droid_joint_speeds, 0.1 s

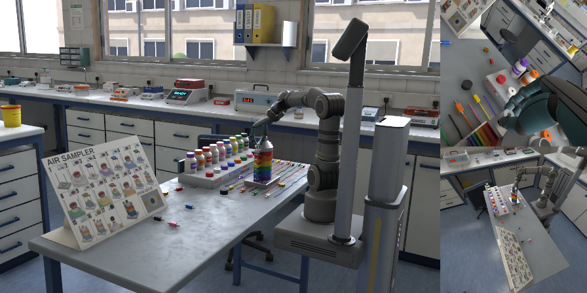R joints 43 -9 4 108 38 69 -63, 388 -118 202, -4 15 -99, 96 29 0, 10, tips 13 29 105, 17 51 105, 3 52 105. Torso joints 437. Base. Camera -365 1462 606, 50 -83 -24, -86 -52 1

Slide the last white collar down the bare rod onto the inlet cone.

[0.00, 0.01, 0.00, 0.10, 0.03, -0.09, -0.07, 1.00, 0.000, 0.000, 0.000, 0.000, 0.000, 0.000, 0.000, 0.000, 0.000, 0.000, 0.000, 0.000, 0.00]
